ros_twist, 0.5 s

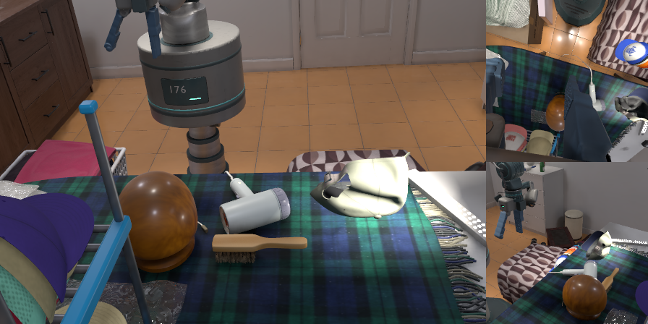R 517 36 1094, 1 -2 -100, 1 100 -2, 90. Camera 1572 374 1446, -84 -13 -52, -10 99 -8

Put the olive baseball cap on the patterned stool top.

twist: {linear: {x: 0.024, y: 0.208, z: -0.062}, angular: {x: -0.35, y: -0.31, z: -0.18}}
gripper: {position: 0.086}
